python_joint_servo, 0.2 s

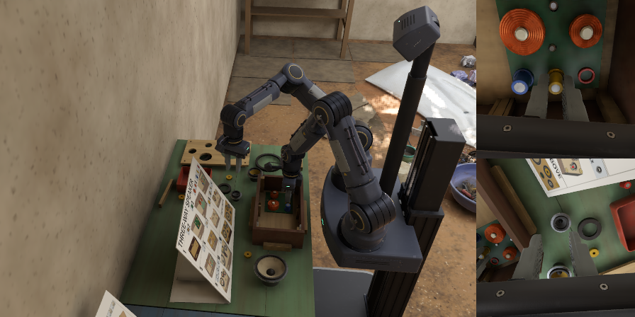R joints 4 53 52 77 -55 86 -16, 518 -42 199, 0 0 -100, 93 -36 0, 30. L joints -56 51 -11 113 -9 31 48, 305 -70 45, 0 -1 -100, -14 -99 1, 15. Torso joints 530. Base. Camera 386 1191 1209, 7 -79 -61, -100 -10 1
right.servo_j([0.078, 0.921, 0.912, 1.346, -0.957, 1.496, -0.277])
right.gripper.move(0.030)
left.servo_j([-0.974, 0.897, -0.197, 1.964, -0.154, 0.547, 0.830])
left.gripper.move(0.015)
torso.move(0.530)
base.move(0.000, 0.000, 0.000)

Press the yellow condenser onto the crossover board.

left.servo_j([-0.973, 0.907, -0.198, 1.966, -0.155, 0.535, 0.831])
left.gripper.move(0.000)
